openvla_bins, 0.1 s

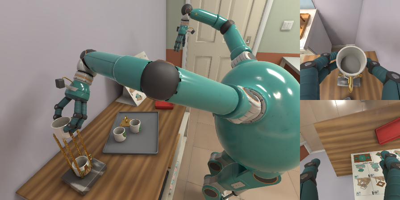R 223 -391 1104, -7 81 58, -50 48 -72, 126, tips 0 -75 146, 12 74 147, -12 74 147. L -275 80 480, -31 93 -18, -88 -20 43, 52, tips 0 38 145, 12 -31 147, -12 -31 147. Base. Camera 574, -5 -85 -53

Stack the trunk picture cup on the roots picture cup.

128 128 128 128 128 128 255 128 128 128 128 128 128 128 128 128 129 140 136 128 128 128 75 128 128 128 128 128 128 128 128 128 128 128 128
